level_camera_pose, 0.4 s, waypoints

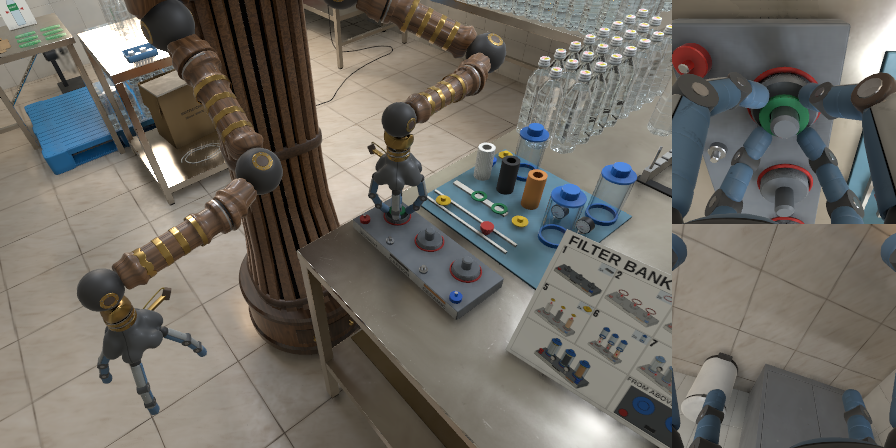R -505 931 532, 0 100 0, 27 0 -96, 195, tips 0 -110 179, 109 0 179, 0 109 179, -109 0 179. L 103 853 939, 0 100 0, 17 0 99, 42, tips 0 31 179, 32 0 178, 0 -31 179, -32 0 178. Base. Camera 924, -6 69 72, 100 8 0
R374733383500600500527500404195t500500500i500500500m500500500r500500500 L526713485500600500517500599042t500500500i500500500m500500500r500500500 B500500500

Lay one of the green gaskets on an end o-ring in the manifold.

L526708485500600500517500598050t500504500i503500500m500496500r496500500
